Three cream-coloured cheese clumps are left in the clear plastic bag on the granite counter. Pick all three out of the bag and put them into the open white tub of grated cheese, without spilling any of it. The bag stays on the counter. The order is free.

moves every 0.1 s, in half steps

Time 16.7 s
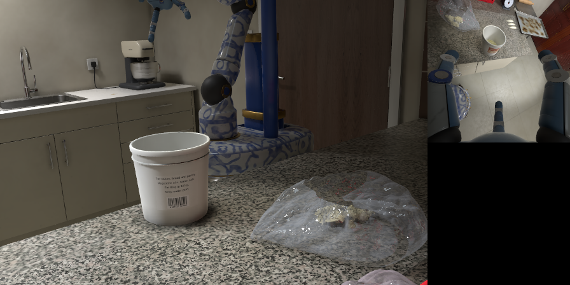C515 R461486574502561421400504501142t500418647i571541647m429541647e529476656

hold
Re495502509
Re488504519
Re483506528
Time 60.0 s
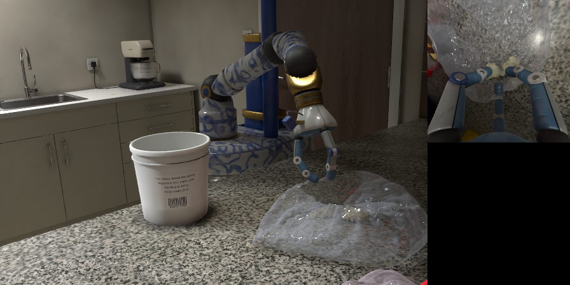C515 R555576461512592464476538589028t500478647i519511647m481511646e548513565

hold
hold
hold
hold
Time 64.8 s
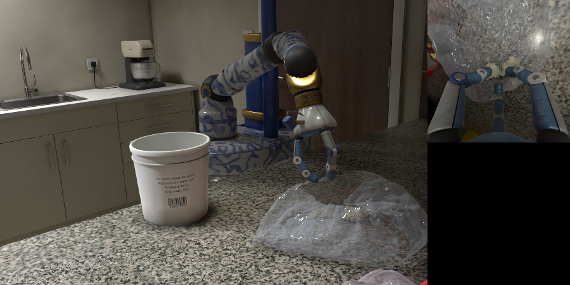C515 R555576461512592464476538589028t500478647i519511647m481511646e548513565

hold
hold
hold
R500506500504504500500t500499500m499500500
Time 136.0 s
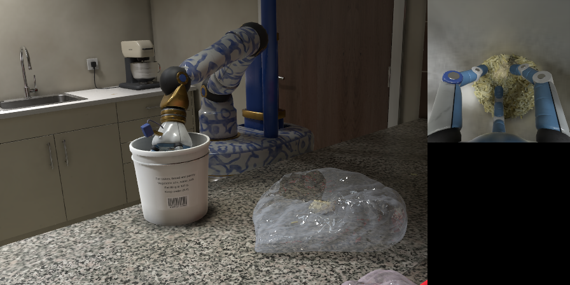C515 R470583471492590457451534580046t500469647i527515647m473516647e527505557

hold
hold
hold
hold
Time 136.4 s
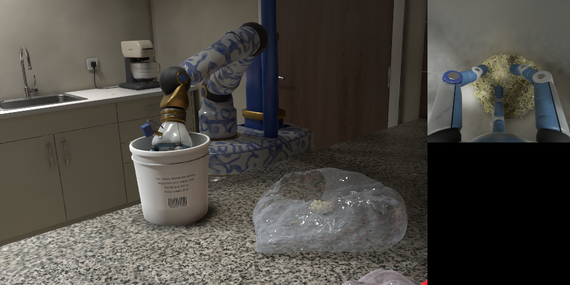C515 R470583471492590457451534580046t500469647i527515647m473516647e527505557

hold
hold
hold
hold
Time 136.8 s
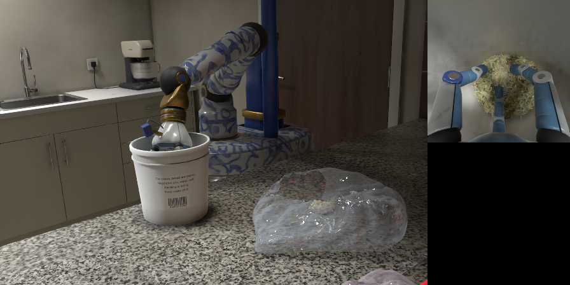C515 R470583471492590457451534580046t500469647i527515647m473516647e527505557

hold
hold
hold
hold
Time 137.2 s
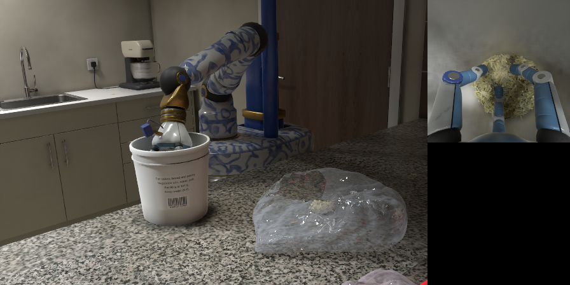C515 R470583471492590457451534580046t500469647i527515647m473516647e527505557

hold
hold
hold
hold
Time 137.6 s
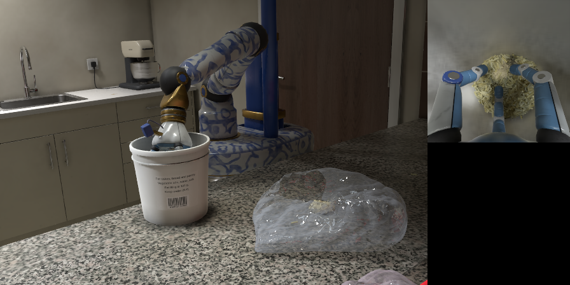C515 R470583471492590457451534580046t500469647i527515647m473516647e527505557

hold
hold
hold
hold
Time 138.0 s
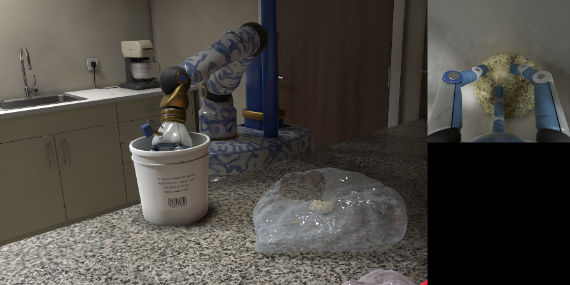C515 R470583471492590457451534580046t500469647i527515647m473516647e527505557

hold
hold
hold
hold
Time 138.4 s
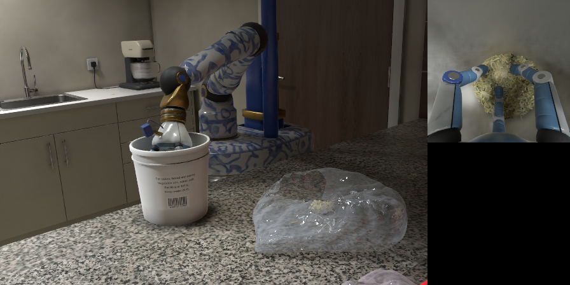C515 R470583471492590457451534580046t500469647i527515647m473516647e527505557

hold
hold
hold
hold
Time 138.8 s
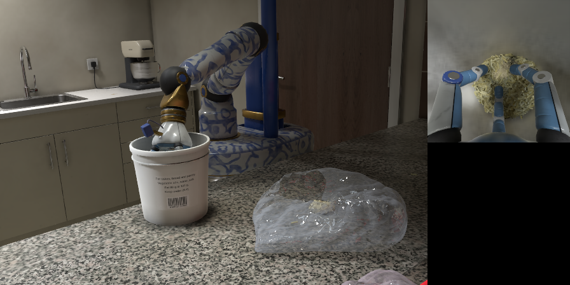C515 R470583471492590457451534580046t500469647i527515647m473516647e527505557

hold
hold
hold
hold
